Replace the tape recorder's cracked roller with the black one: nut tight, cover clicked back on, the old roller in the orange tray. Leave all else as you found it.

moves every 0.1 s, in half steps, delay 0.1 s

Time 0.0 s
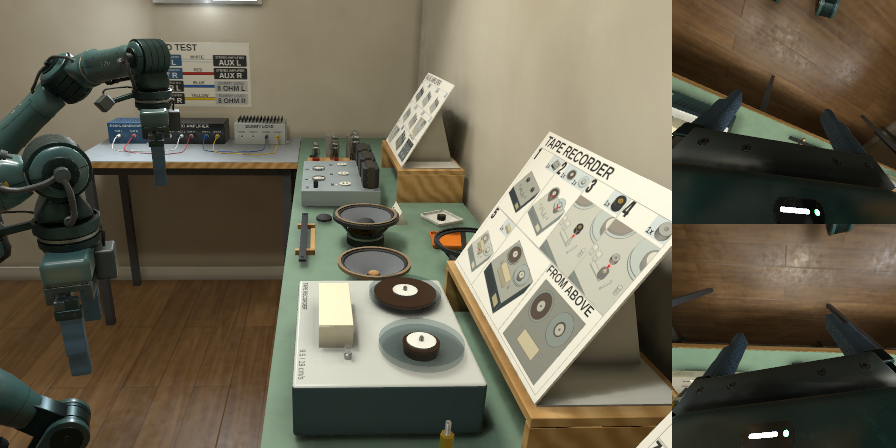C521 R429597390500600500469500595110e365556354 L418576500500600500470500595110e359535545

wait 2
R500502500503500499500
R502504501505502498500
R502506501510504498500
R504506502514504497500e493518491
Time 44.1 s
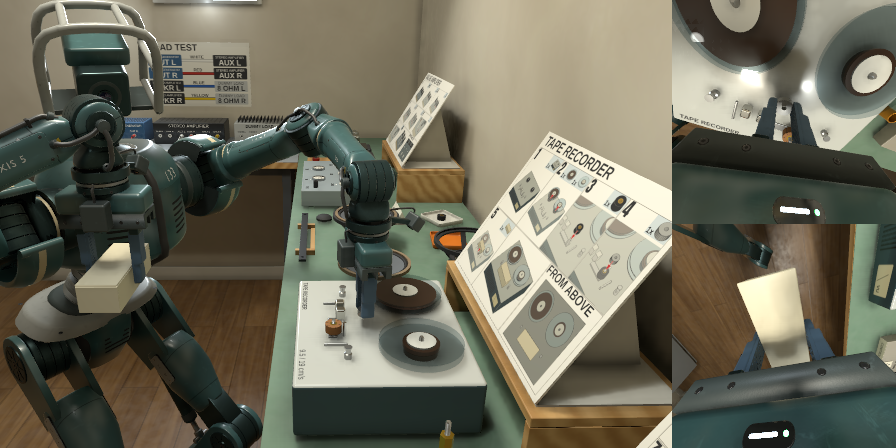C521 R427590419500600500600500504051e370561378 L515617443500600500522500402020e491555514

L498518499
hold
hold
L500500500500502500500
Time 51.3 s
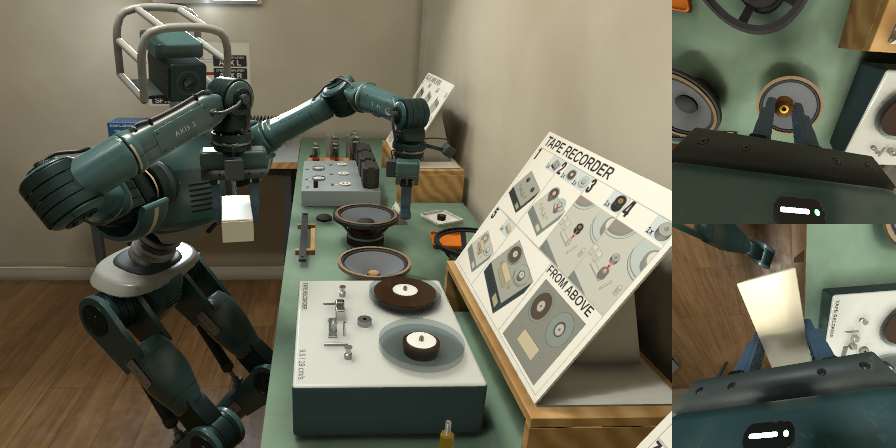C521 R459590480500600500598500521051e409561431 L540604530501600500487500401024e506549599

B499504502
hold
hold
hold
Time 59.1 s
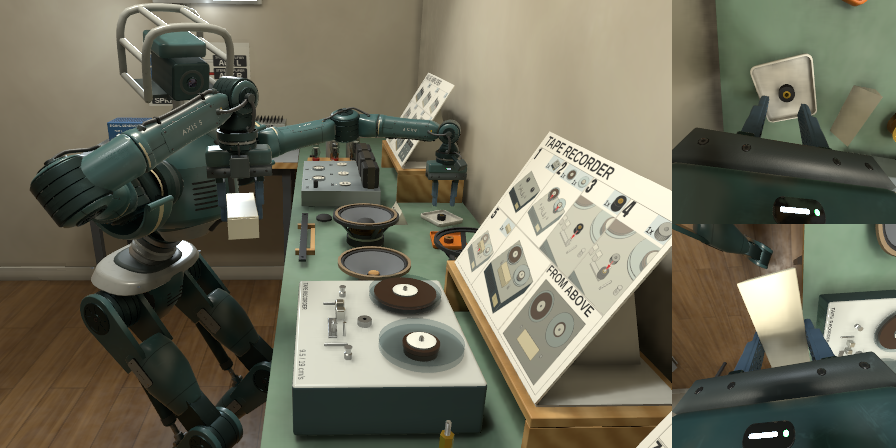C521 R460590482500600500598500521051e410562433 L581635631500600500400500496039e507577646

L499538497e502512501
L498522499e504506500
L500508500e499506502
L500500500e502504501
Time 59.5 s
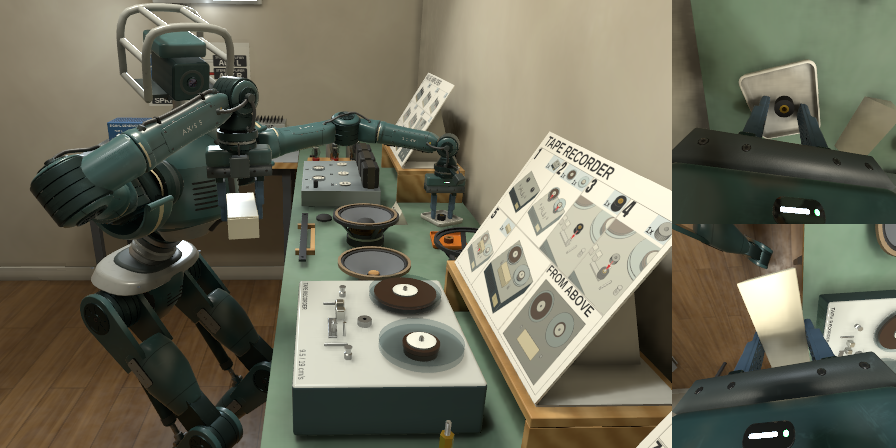C521 R460590482500600500598500521051e410562433 L581642631500600500400500496039e508579646

L500500500500500500461
hold
hold
hold
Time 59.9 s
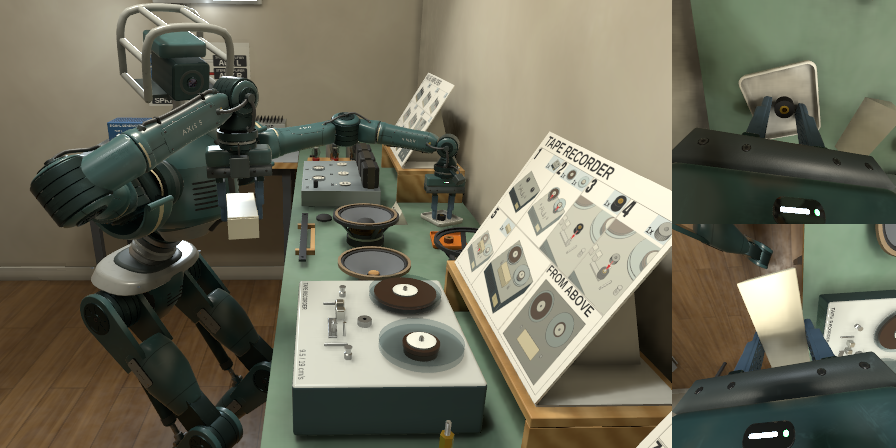C521 R460590482500600500598500521051e410562433 L581642631500600500400500496026e508579646

hold
hold
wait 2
L500478500
L500452500
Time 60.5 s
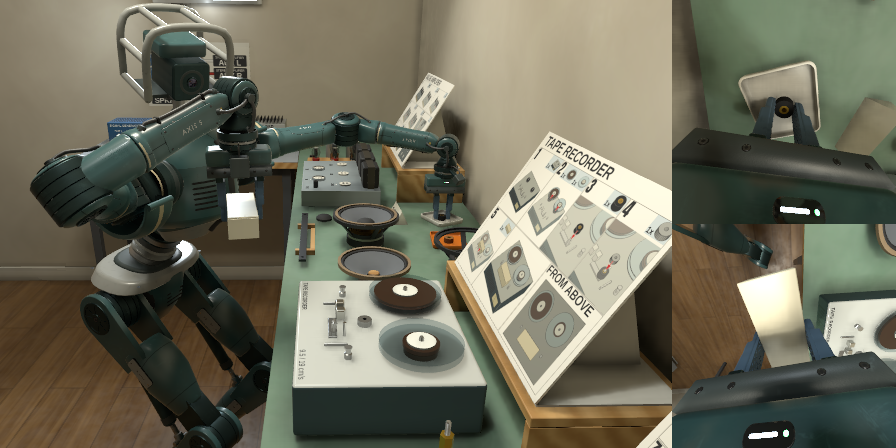C521 R460590482500600500598500521051e410562433 L581641631500600500400500496025e507579646

L500428500
L500412500
L498404499499498502500
L496408494499496502500
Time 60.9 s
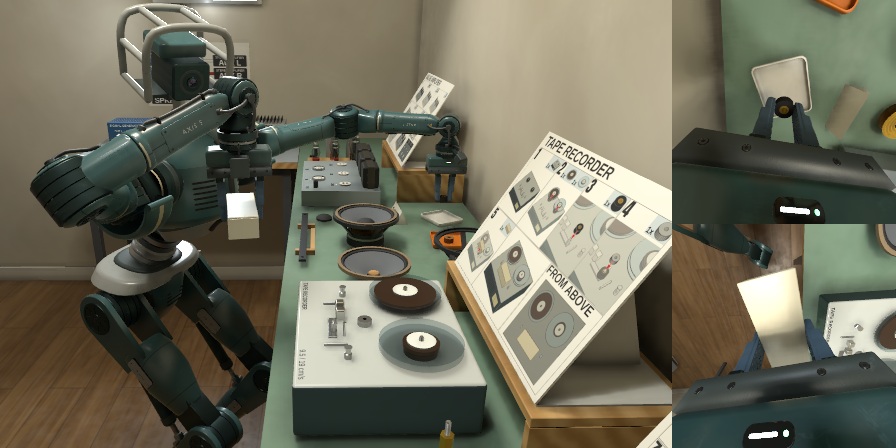C521 R460590482500600500598500521051e410562433 L581622631500600499400500496025e507572645

L493420482502488501500
L485432470502478501500
L475450452500470500500
L468466443500462500500e488474508
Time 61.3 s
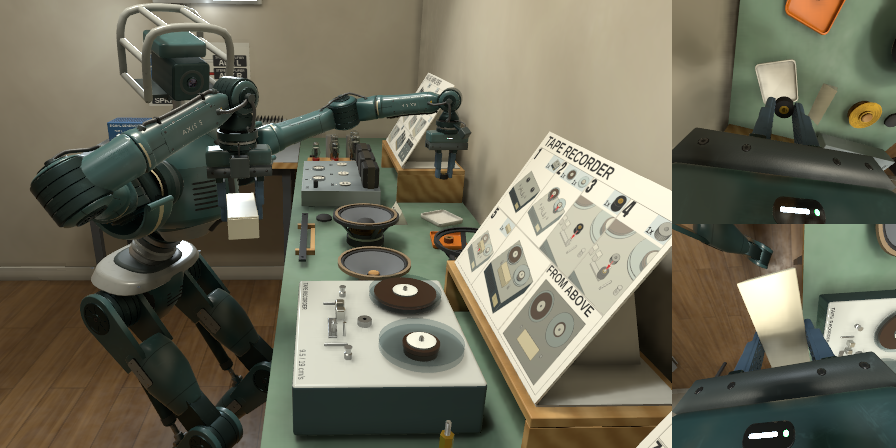C521 R460590482500600500598500521051e410562433 L577607624500600500402500480025e506565644

L472482449500464500500
L480490461499474502500
L489498480499486502500
hold
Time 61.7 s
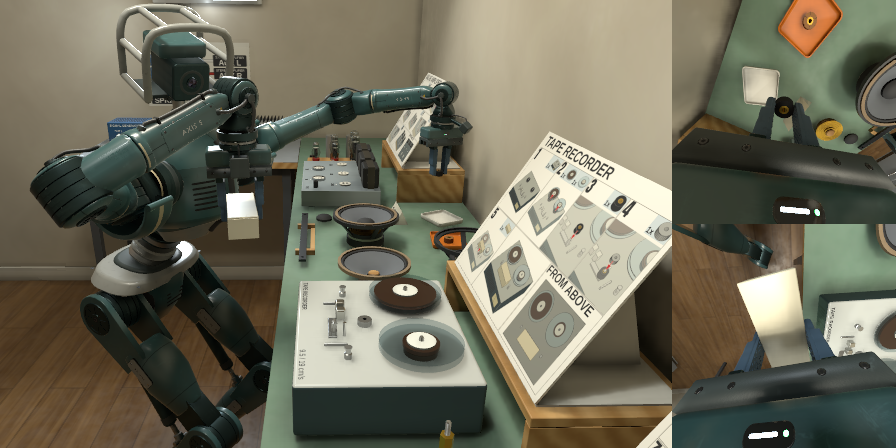C521 R460590482500600500598500521051e410562433 L573604615500600500408500461025e504563645

hold
hold
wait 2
B500497499
B501493497
